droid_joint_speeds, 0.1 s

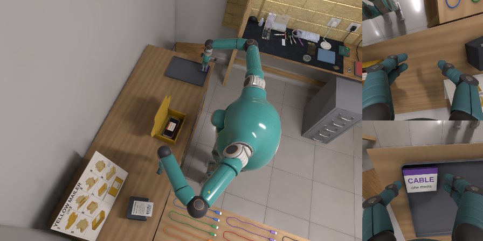R joints 30 90 -42 82 97 -68 -91, 377 -575 32, 2 4 -100, 0 100 4, 86, tips 0 -52 145, 12 50 147, -12 51 147. L joints 61 91 -50 121 95 -86 -61, 367 348 169, 0 0 -100, 29 96 0, 62, tips 0 40 145, 12 -39 147, -12 -39 147. Torso joints 481. Base. Camera 199 719 1510, 12 -46 -88, -95 -32 4

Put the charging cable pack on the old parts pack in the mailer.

[-0.02, 0.03, 0.00, 0.23, -0.06, 0.04, 0.21, 0.32, 0.000, 0.000, 0.000, 0.000, 0.000, 0.000, 0.000, 0.000, 0.000, 0.00, 0.00, 0.00, 0.00, 0.00, 0.00, 0.00, 0.50, 0.000, 0.000, 0.000, 0.000, 0.000, 0.000, 0.000, 0.000, 0.000, 0.000, 0.000, 0.000, 0.00]
